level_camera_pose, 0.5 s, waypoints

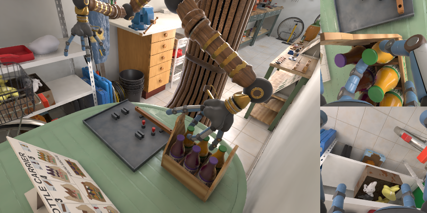R -417 442 1065, -3 100 -9, -89 -7 -44, 195, tips 0 -110 179, 109 0 179, 0 109 179, -109 0 179. L 174 496 507, -56 82 12, 21 0 98, 35, tips 0 28 178, 122 0 174, 0 -27 178, -121 0 174. Base. Camera 1384, 6 60 79, 100 -10 0
R396611516497600491411493456195t500500500i500500500m500500500r500500500 L543624377444582512521500598035t500500500i500500500m500500500r500500500 B500500500

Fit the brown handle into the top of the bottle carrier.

L544621377444582512521500598042t500503501i523500483m499496500r477500484
